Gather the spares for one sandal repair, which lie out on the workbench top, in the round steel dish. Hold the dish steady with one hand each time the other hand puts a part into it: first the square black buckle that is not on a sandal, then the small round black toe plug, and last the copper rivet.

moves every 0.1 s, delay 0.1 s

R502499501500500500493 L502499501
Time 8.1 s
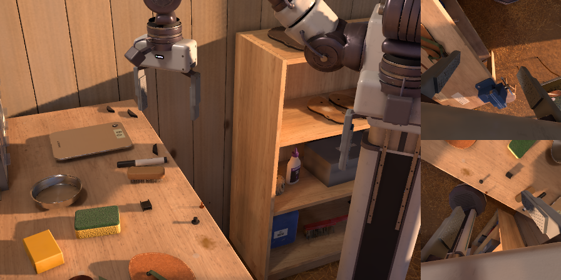C529 R482598452500600500407500538104e507518509 L567593389500600500593500462104e627511426

R496505502500499501500e500500496
R486514505500497503482e499501495
R475524508501495505500e494507495
R467531510501493506479e487514496
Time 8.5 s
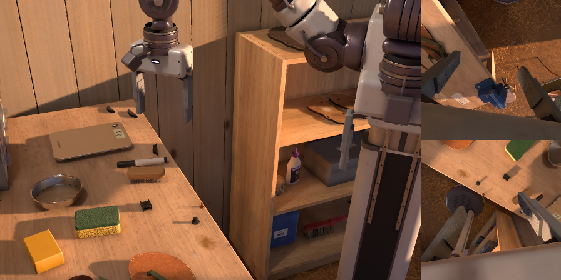C529 R478602453498600500406498535089e507518508 L567592389500600500593500462104e627511426

R463536511501493506500e484519496
R463536512501492507481
R463537513501492507500
R464535513501492507480
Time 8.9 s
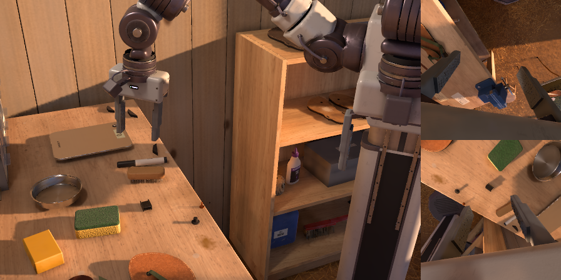C529 R463616458490599502404490525063e502524507 L567593389500600500593500462104e627511426

R464535513502493507500
R464536513502493508481
R463536513502493508500
R463536514502493507482
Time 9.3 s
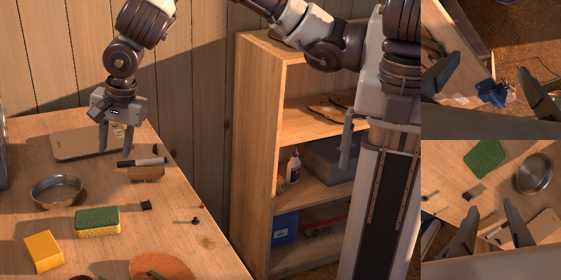C529 R448631462480598503403480515038e496533506 L567592389500600500593500462104e627511426

R464535515502492507500
R466534515502492507500
R471529513502494506500
R478521510502496505500
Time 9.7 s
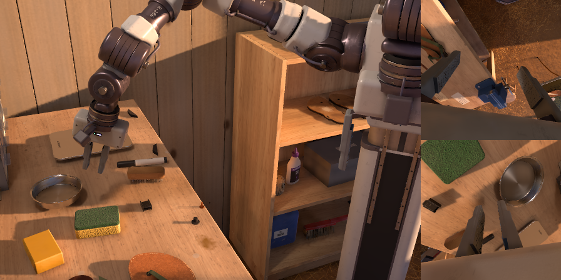C529 R433646468472596504404472504024e491543504 L567592389500600500593500462104e627511426

R487512506501497503500
hold
hold
hold
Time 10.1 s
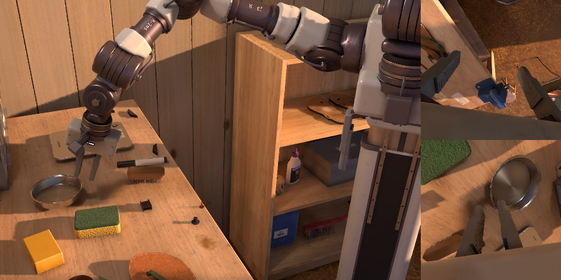C529 R428651470469595504405469500024e489548503 L567592389500600500593500462104e628511426

hold
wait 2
R502498501
R503497501
hold
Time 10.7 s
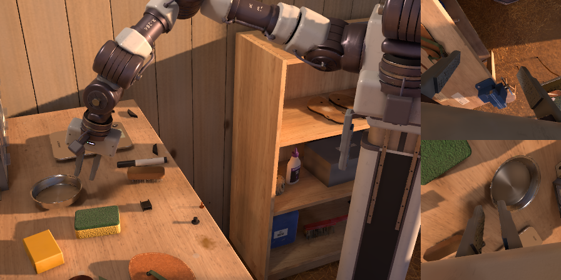C529 R428651470469595504405469500024e489547503 L567592389500600500593500462104e627511426

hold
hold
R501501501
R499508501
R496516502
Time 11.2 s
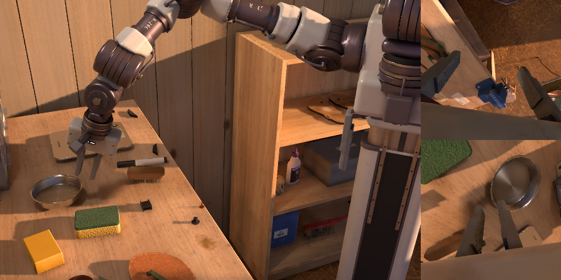C529 R428651470469595504405469500024e489547503 L567592389500600500593500462104e627511426

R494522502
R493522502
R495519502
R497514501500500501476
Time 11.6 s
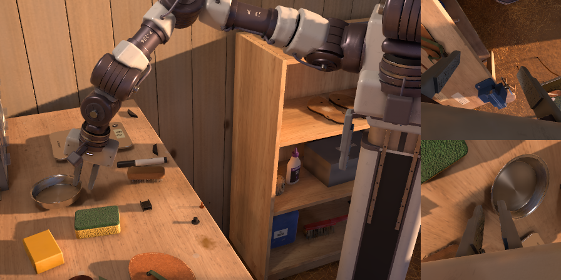C529 R426659471469595504405469500024e487553500 L567592389500600500593500462104e627511426

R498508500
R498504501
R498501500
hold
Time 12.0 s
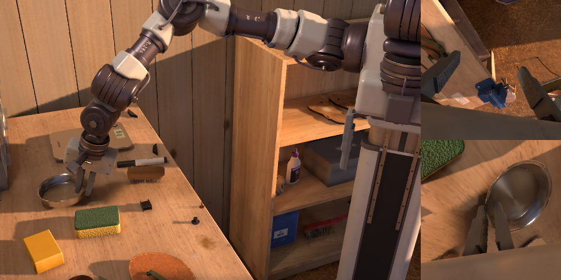C529 R425664471469595505405469500008e486557499 L567592389500600500593500462104e627511426

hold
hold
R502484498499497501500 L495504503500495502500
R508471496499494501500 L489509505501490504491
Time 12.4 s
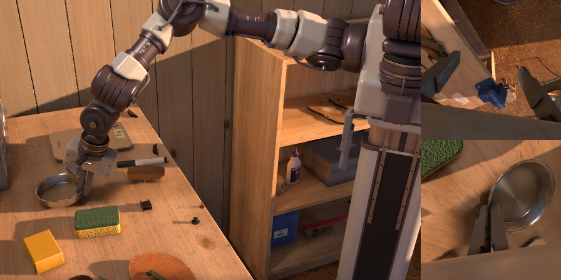C529 R425664471469595505405469501004e486557499 L567592389500600500593500462104e627511426

R522463490499489501500e508470513 L485513508502485506500
R537465485500485501500e511467514 L483514509503483507483
R548468482501483501500 L483515510503482507500
R552472481500482501500 L482516510504482507489
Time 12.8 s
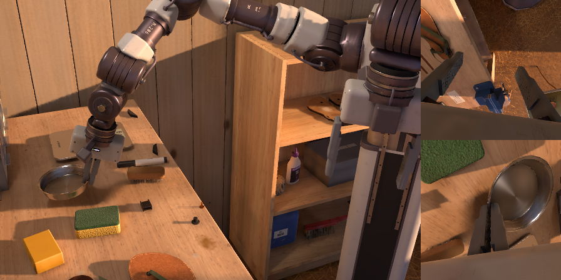C529 R432653467469595499406469488004e489546505 L560597392493600502598507480090e628514421

R552478481500482500500 L481516510504482506500
R553484481500483500500 L480517509504482506488
R554490481500482500500 L479517509505482506500
R555494480500482500500 L481517509505483507487
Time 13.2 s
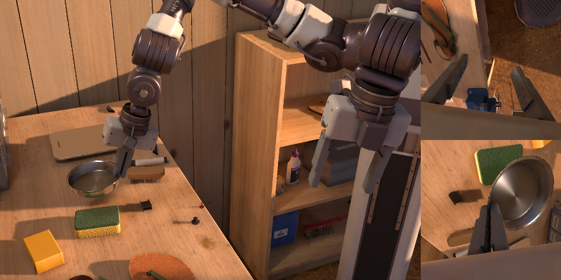C529 R453645460469595492412468465004e494537510 L552604395484599504599515506074e627520415

R556499479500482500500e505491487 L482517509505483507500
R555503480500482500500e504493480 L482516509506483506487
R555509480500482500500 L482517508507482506500
R554514481500482500500 L481517509507482506487
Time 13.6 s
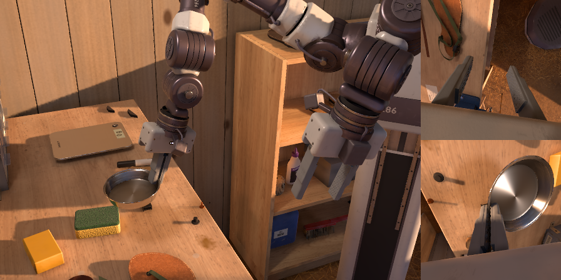C529 R474644451472595485423468445004e496532506 L544611399475597507593522531057e625527409

R552519482500483500500 L481517509507483506500
R550522482499483500500 L482517509508483506492
R543525485499485500500 L483517508508483506500
R535527488499488500500 L484516508508484505500
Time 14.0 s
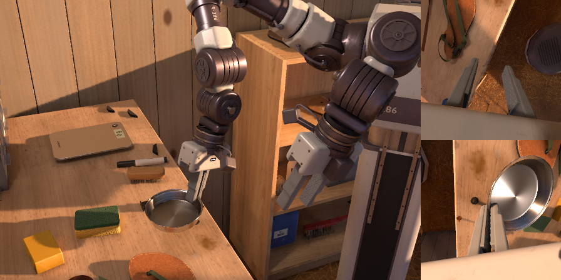C529 R494652444476595479439468427004e496534493 L536619402465593509580524555040e623536403

R521524493500493500500 L487513507507488504500
R509519498 L491509506505491503500
R502510500 L495504504
R501503502499500500500
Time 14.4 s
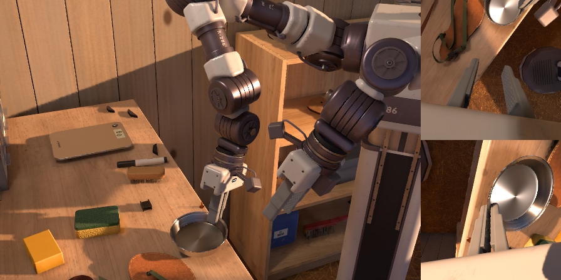C529 R504663440479595477448469421004e495542482 L530624404458590511567522571040e622543400

L502499501500500501500
hold
hold
R500499501500500500518 L496502503502496501500
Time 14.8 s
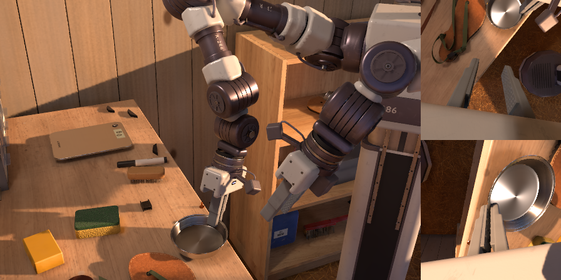C529 R504664440480595476448468421004e494543482 L529625405457590511566522572040e622544400

L490506506505492502496
L485510508507488503500
R502498501 L483513508509486504496
R504487503 L482514509510486505500
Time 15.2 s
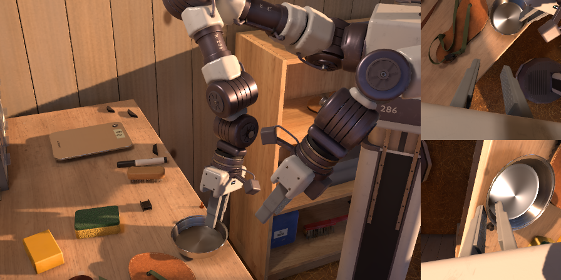C529 R504664440480595475448468421021e494543483 L525627406454588512558519579036e620548399

R505475507501502500500 L483515508510486505500
R497467512502507497500 L484515508510486505500
R486466516503512493503 L485516508511485504495
R473471519503515492500 L485517508511486504500
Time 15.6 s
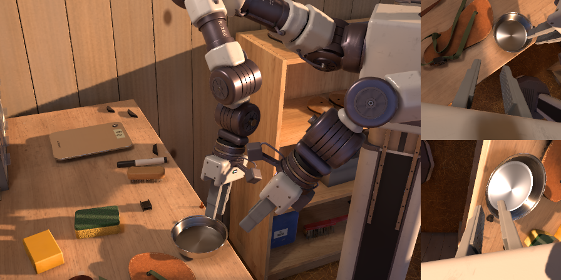C529 R504656443480595477444470423024e496536488 L518634409446583514540510591034e618558397

R465479520504515492506 L484517508511486504500
R460486521504515492500 L485518507512487504500
R459491520505515492504e498503520 L486519505512487504496
R459497522505515493500e497506511 L487519505512487504500
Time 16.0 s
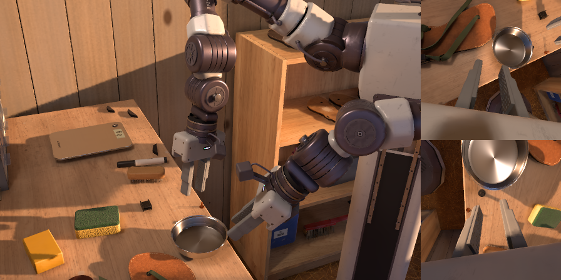C529 R491647450488598485426481435031e496533506 L511641412439578516521496598029e616569396

R460503522505515494504e496508500 L488518506512487504500
R462510522505515495500e493513496 L489518506513488504500
R465514520506514495500 L489518506512489504500
R473514517505512496500 L491515504510491503500
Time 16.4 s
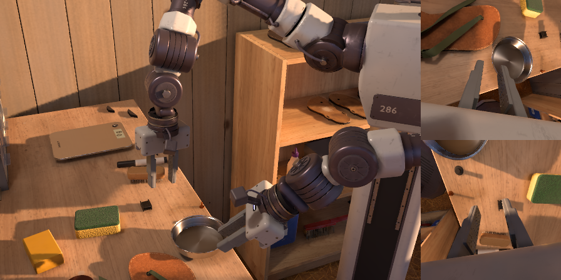C529 R474648459496600494413493451038e494536509 L505649414432571518504479598025e615582396

R481511511503508498500 L494510503507494502500
R491505506502504499500 L499503502504497501500
L502500502
hold
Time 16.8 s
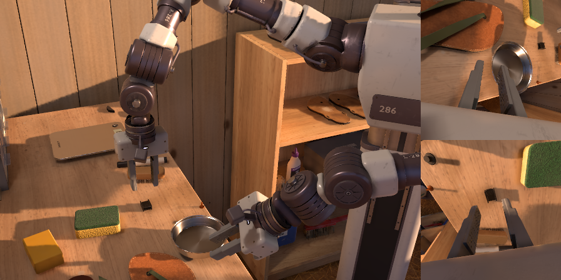C529 R465653464500600499408500462038e492541506 L502654415429568519496469595025e615589397

hold
hold
hold
hold
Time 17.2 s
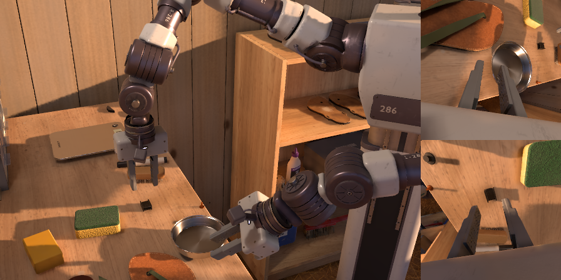C529 R465653464500600500407500462038e492541506 L502654415429567519496468595025e615589397

R502499501 L502498501
L503498502
hold
hold
L501499500
